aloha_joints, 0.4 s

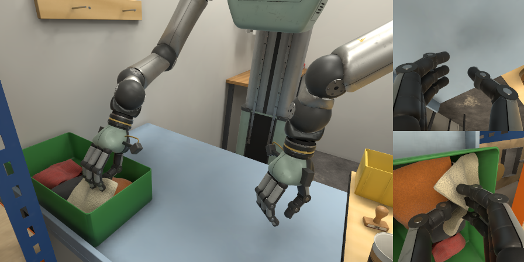R joints 18 20 -29 84 -23 -60 53, 639 -185 112, 52 0 -86, 86 -1 52, 6, tips 0 -9 143, 23 6 145, 0 15 148, -23 6 145. L joints 79 41 -120 103 -50 -23 102, 468 223 114, 14 0 -99, -70 71 -10, 28, tips 0 24 145, 23 -22 147, 0 -22 146, -23 -22 147. Torso joints 939. Base. Camera 922 271 506, -76 -47 -44, -55 83 5
[1.376, 0.715, -2.096, 1.796, -0.878, -0.404, 1.789, 0.23, 0.000, 0.024, 0.145, 0.023, -0.022, 0.147, 0.000, -0.022, 0.146, -0.023, -0.022, 0.147, 0.315, 0.357, -0.500, 1.465, -0.395, -1.050, 0.931, 0.05, 0.000, -0.009, 0.143, 0.023, 0.006, 0.145, 0.000, 0.015, 0.148, -0.023, 0.006, 0.145, 0.939, 0.000, 0.000, 0.000]

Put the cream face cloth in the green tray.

[1.377, 0.715, -2.096, 1.797, -0.879, -0.403, 1.790, 0.23, 0.000, 0.024, 0.145, 0.023, -0.022, 0.146, 0.000, -0.023, 0.146, -0.023, -0.022, 0.147, 0.306, 0.307, -0.418, 1.453, -0.551, -1.142, 0.979, 0.00, 0.000, 0.002, 0.137, 0.023, 0.003, 0.144, 0.000, 0.002, 0.143, -0.023, 0.003, 0.143, 0.939, 0.000, 0.000, 0.000]
